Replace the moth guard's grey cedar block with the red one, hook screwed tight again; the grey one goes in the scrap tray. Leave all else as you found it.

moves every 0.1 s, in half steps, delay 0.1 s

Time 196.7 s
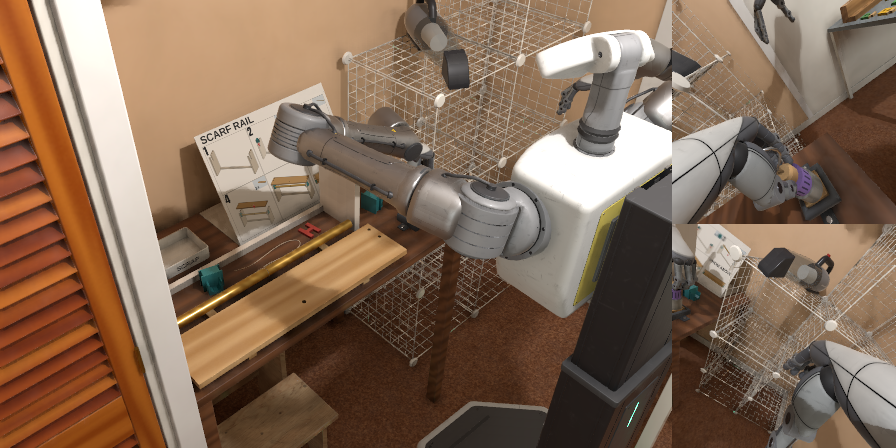C539 R658717627500600500436500577104t509490633i525612635m507613635r489613631e718612558 L549747596499600499430499428020t516467634i525431635m506431635r489436631e480662517

L500500496502422499500t499491497m500504499
L501500497503402501500t499491497i499506498m500503499
L502500499503390501500t499491497e526590519
L502498499503386501500t499489497i499506498m500503499
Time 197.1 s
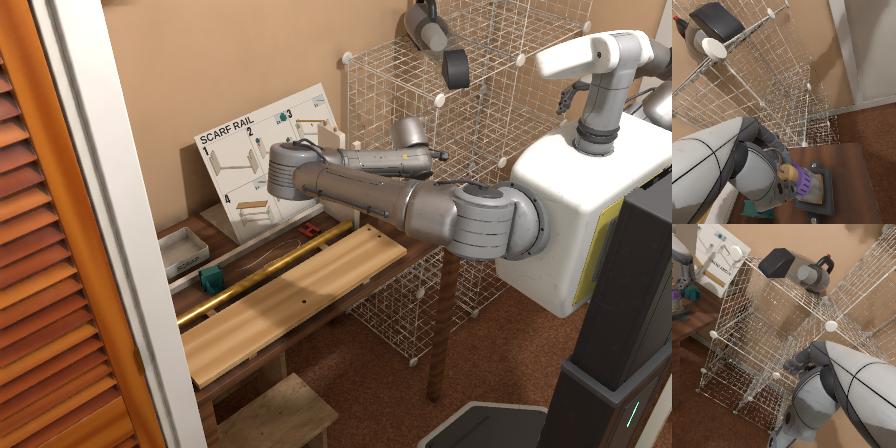C539 R658717627500600500436500577104t509490633i525612635m507613635r489613631e718612558 L549747595500600499484499401020t516468634i525431635m506432635r489436631e477680512

L502498499501386502500t499487497i499508498m500504499e565554561
L502498499502388503500t499486496i498509498
L502498496502420503500t499486496m500504498e561530551
L502498496500464504500t499487496m500505498r500501500
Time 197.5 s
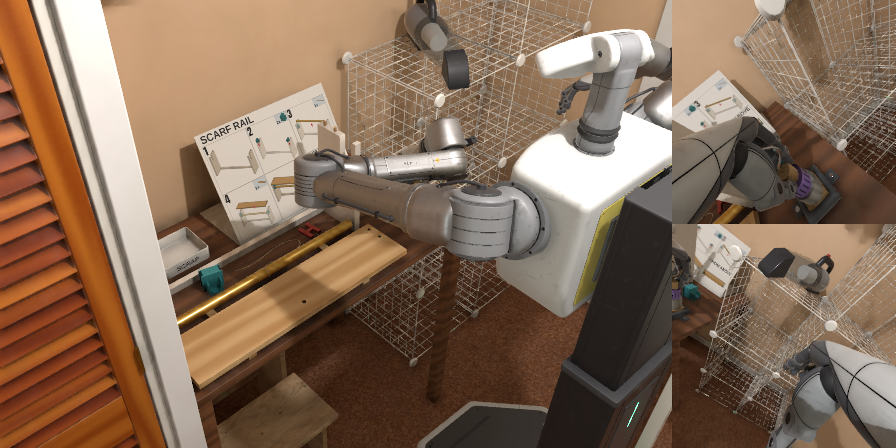C539 R658717627500600500436500577104t509490633i525612635m507613635r489613631e718612558 L550747596501600500559500419020t516467634i525431635m506432636r489436631e488692522

Lt499488497
L498498497t498492498i499507498m500503499
Lt498493498i500506498
L501498497500498500500t498493498i500505498
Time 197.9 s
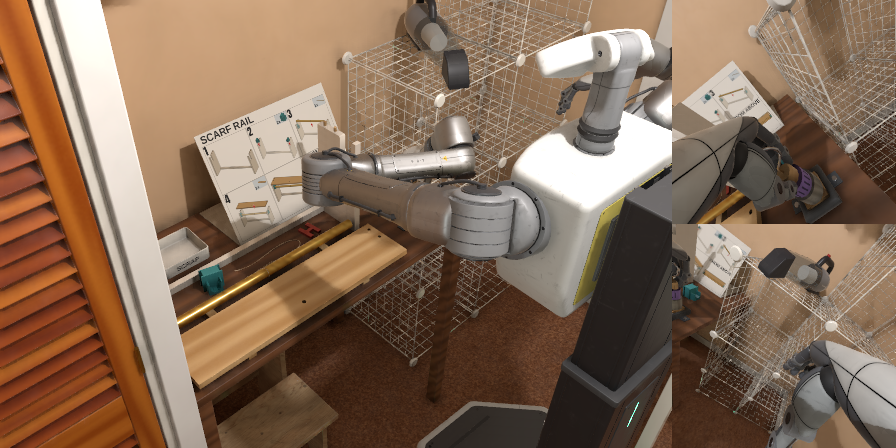C539 R658717627500600500436500577104t509490633i525612635m507613635r489613631e718612558 L549747595500600500565500424020t516468634i525431635m506432635r489437631e492694526

L501498497500500500500t499495499i499503499m500502499
L499498498500502500500t500499500i499501500m500501500
L498498497500504500500t500501500i499500500m500499500
L498498497500506500500i500499500r500499500
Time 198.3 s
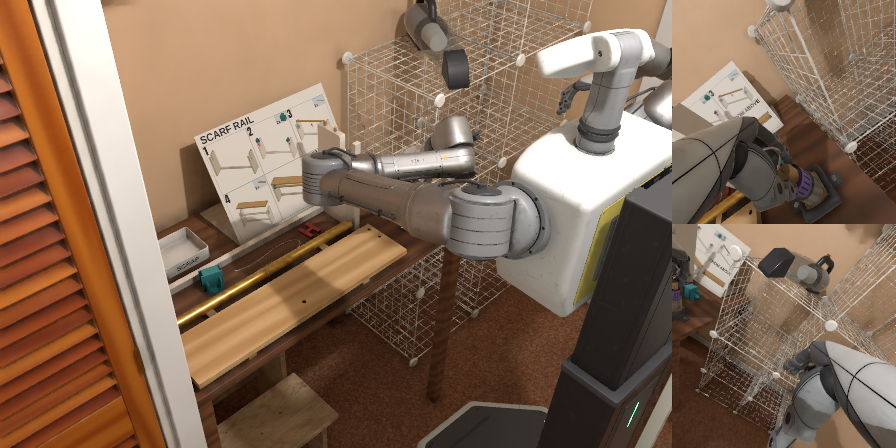C539 R658717627500600500436500577104t509490633i525612635m507613635r489613631e718612558 L550747596500600500565500424022t515469634i525431635m506432636r489437631e492694526

L501498497500522500500i500499500m500499500r500498500
L501500497500558500500t500501500i500499500m500498500r500498500
L500500496500592500500t499503500i500496500m500496500r500496500e438462447
L497498495502608499500t499506500i500493500m500492500r500491500
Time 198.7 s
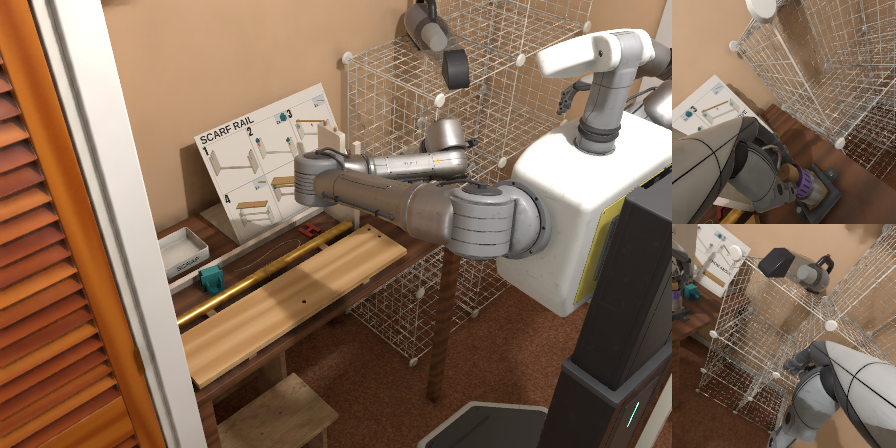C539 R658717627500600500436500577104t509490633i525612635m507613635r489613631e718612558 L550748596499600499541500409025t515470634i525429635m506429636r489435631e488692522

L497496495501612497500m500494500r500490500e446442449
L498498497498614497500i500497500r500491500
L499496498500606496500
Re499502506 L500494500502584496500e503400512
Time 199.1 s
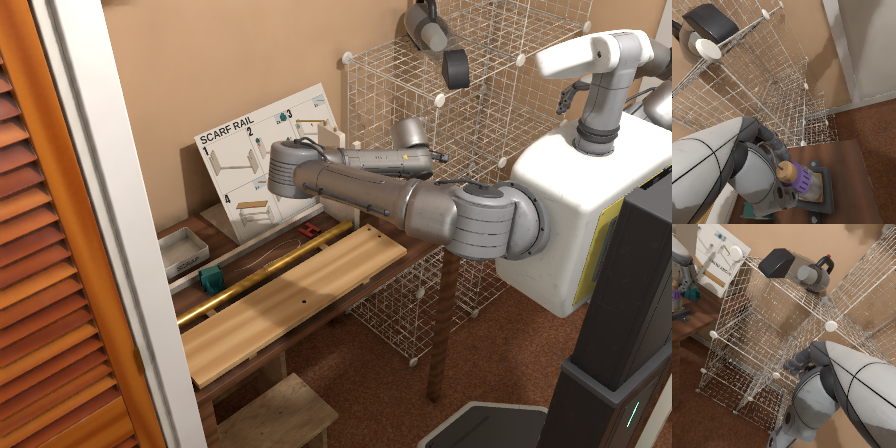C539 R658717627500600500436500577104t509490633i525612635m507613635r489613631e718612558 L549748595498600499462498408037t514476634i525423635m506423635r489423631e478679513

L497494499502566496500
L497494499501558497500e536404538
L497494499499556498500e529452531
L500496500500560500500e510530515
